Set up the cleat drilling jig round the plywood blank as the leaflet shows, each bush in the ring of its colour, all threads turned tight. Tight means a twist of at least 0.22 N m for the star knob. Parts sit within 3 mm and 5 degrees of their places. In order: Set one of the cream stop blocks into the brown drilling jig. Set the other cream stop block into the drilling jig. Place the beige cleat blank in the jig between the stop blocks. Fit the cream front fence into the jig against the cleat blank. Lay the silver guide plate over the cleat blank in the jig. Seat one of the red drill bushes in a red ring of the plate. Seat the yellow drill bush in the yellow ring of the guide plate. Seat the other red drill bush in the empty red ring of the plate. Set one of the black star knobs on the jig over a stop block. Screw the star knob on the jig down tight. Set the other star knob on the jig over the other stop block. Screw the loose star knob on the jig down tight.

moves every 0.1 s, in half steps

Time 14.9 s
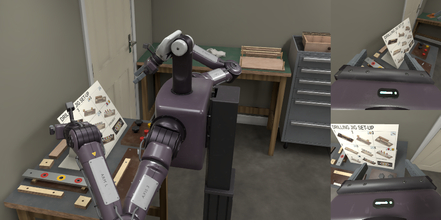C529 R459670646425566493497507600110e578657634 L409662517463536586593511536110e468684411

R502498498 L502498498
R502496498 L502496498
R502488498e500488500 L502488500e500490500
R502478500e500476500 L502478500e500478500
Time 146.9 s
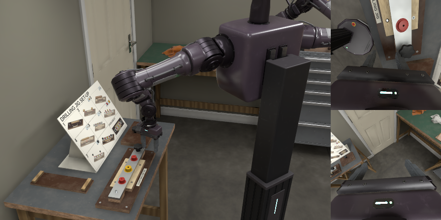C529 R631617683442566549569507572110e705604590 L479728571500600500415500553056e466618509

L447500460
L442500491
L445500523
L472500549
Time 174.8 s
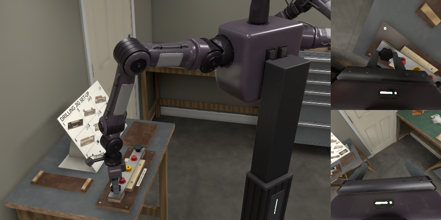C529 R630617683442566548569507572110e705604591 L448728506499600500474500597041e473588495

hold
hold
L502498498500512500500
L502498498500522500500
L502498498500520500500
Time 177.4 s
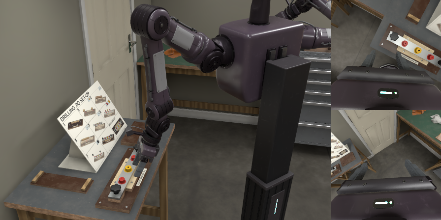C529 R630617683442566549569507572110e705604591 L470701500459591493485500599060e487562493

L513496496
L508498499
L504500499
hold
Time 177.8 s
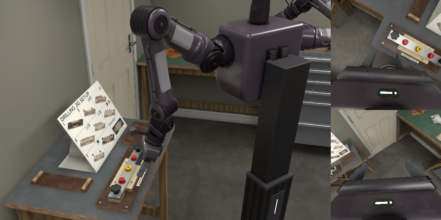C529 R630617683442566548569507572110e705604591 L472700499458590493485500599060e487562493

hold
hold
hold
L500500500
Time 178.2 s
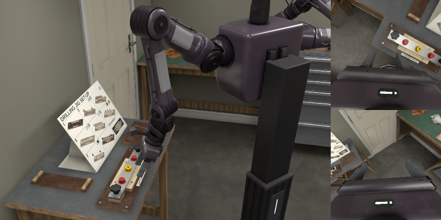C529 R630617683442566548569507572110e705604591 L472700499458591493485500599060e487562493

hold
L500500500
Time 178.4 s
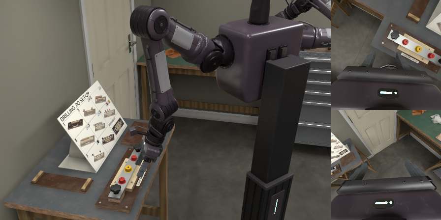C529 R630617683442566548569507572110e705604591 L472700499458591493485500599060e487562493

hold
hold
hold
hold
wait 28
done
